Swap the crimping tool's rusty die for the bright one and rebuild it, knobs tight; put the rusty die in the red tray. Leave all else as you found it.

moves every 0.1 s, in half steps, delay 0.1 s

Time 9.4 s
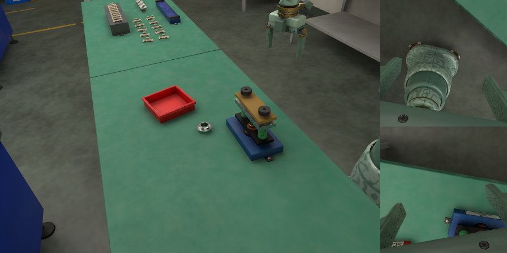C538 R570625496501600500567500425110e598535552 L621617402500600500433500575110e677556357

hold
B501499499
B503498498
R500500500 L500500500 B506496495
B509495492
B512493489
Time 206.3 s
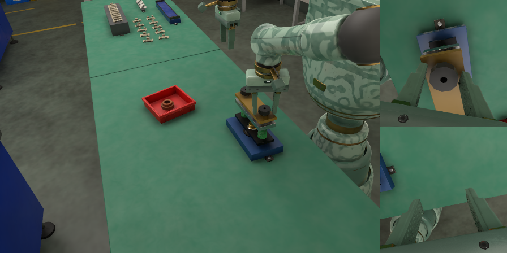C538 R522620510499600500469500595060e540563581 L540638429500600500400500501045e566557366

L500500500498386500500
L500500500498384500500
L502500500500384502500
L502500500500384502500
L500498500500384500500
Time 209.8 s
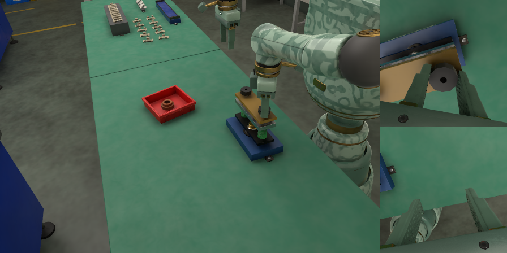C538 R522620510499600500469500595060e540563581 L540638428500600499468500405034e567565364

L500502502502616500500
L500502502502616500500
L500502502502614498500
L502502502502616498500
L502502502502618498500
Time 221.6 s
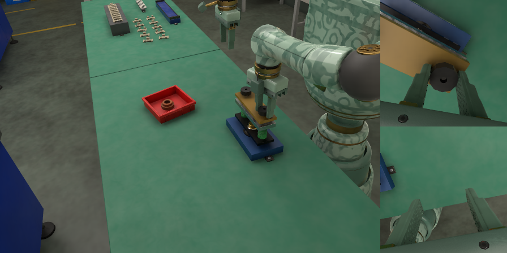C538 R522620510499600500469500595060e540563581 L540639428500600500536500407034e567569363

L502500500500616500500
L502500500502616500500
L502500500502618500500
L502500500502618500500
L502500500502608500500
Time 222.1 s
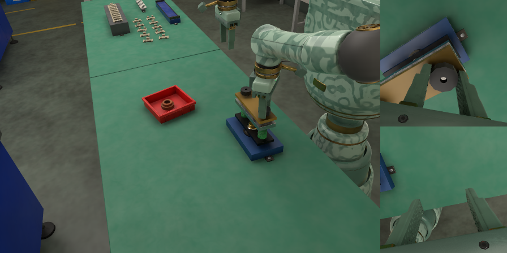C538 R522620510499600500469500595060e540563581 L540639428500600500438500422034e566561365

L502500500500570498500
L502500500500526498500
hold
hold
L502500500502516500500
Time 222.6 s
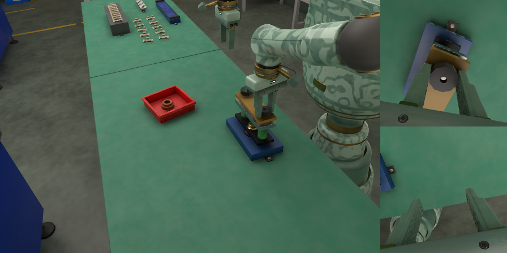C538 R522620510499600500469500595060e540563581 L540639429500600499411499454034e566559366

L502500500502532500500
L502500500500542498500
L502500500500542498500
L502500500500542498500
L502500500500542498500
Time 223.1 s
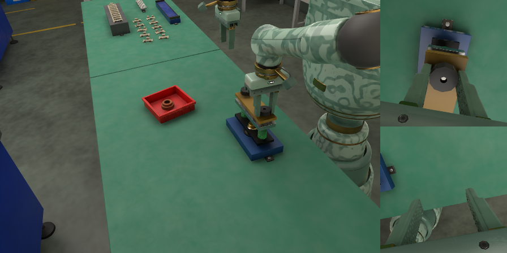C538 R522620510499600500469500595060e540563581 L540639429500600500402499479034e566558366

L502500500500544498500
L502500500500544498500
L502500500500544498500
L502500500500544498500
L502500500500544500500
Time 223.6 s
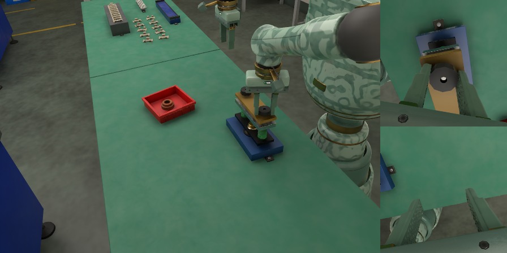C538 R522620510499600500469500595060e540563581 L540639429500600500402500521034e566555367

L502500500500544500500
L502498500500546500500
L502498500500544500500
L502498500502536500500
L502500500500486500500
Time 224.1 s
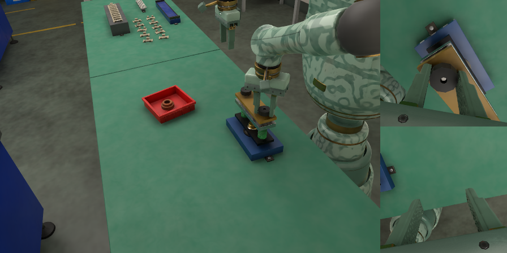C538 R522620510499600500469500595060e540563581 L540639428500600500414500551034e565554368

hold
hold
hold
hold
L500498498500498500526
L500494498
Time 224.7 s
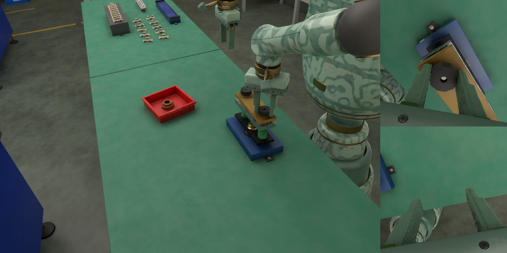C538 R522620510499600500469500595060e540563581 L540639429500600500412500547045e566554368

L500492500
L502490500
L502480500
L502464500
L503448496
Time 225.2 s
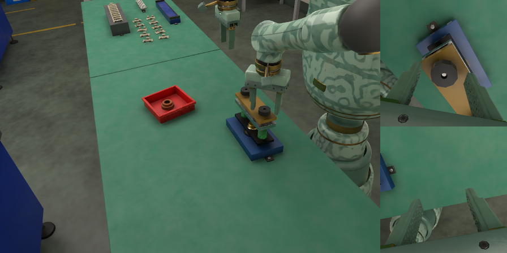C538 R522620510499600500469500595060e540563581 L540635428500600500411500546059e566552367

L506440489
L515448475
L527462458
L537476438
L546482424
